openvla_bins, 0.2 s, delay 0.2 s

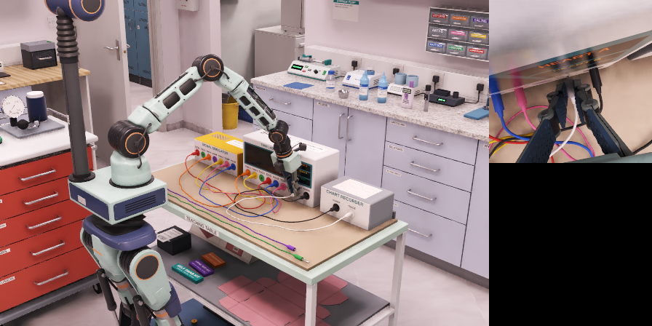R 193 107 2365, 25 78 57, 69 27 -68, 12. Base. Camera 1036, 0 -93 -36

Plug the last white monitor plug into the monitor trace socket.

131 127 130 128 128 128 0 128 128 128
